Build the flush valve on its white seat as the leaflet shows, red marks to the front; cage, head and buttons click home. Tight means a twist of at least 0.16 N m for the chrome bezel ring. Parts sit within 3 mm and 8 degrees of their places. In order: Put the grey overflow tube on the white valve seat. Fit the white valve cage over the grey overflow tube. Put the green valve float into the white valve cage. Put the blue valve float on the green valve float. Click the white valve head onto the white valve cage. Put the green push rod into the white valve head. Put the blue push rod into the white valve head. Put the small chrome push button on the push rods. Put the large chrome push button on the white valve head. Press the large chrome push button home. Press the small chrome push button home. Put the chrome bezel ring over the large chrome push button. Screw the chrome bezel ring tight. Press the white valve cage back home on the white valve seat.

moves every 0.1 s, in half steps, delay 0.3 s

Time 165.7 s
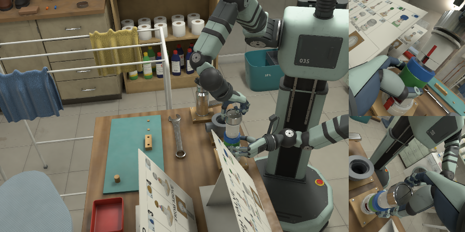C539 R540683476500600500587501550063t512501605i520577605m505577605r492534556e542595510 L541716475409508541541501591051t515492605i520428607m507429605r491463547e648679462

R498500501500438500500
R498500501500476500500
hold
Ri500498500m500498500
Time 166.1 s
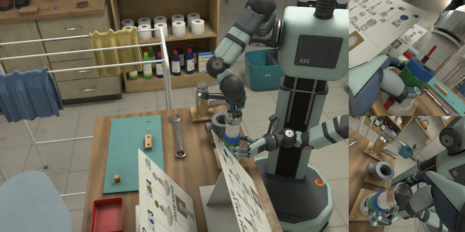C539 R540683476500600500533500594063t512501605i520577605m505577605r492534556e559599498 L541716475409508541541501591051t515492605i520428607m507429605r491463547e648679462

Rt500504500i500495500m500495500
Ri500495500m500495500
Ri500495500m500495500
Rt500504500i500495500m500495500
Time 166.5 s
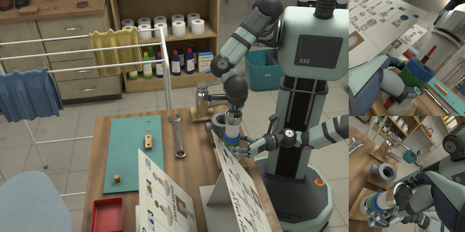C539 R540683476500600500529500596062t512502605i520576605m505576605r492534556e564600496 L541716475409508541541501591051t515492605i520428607m507429605r491463547e648679462

Rt500501500i500499500m500499500
Rt500505500i500498500m500498500r500500499
Rt501510500i500496500m500496499r500500497
Rt501512500i499495500m500495499
Ri499493500m500494499
Rr500500498
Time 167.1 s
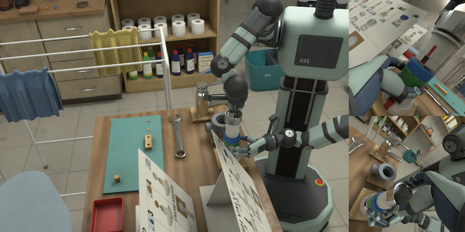C539 R540683476500600500529500596054t512505605i520572605m505572605r492534555e564600496 L541716475409508541541501591051t515492605i520428607m507429605r491463547e648679462

Rm500493499r500500498
Rr500500498
R497502499500508500500
R497502499500542500500t500512499m500494499r500500498
R497502499500580500500
R496502501499600498500
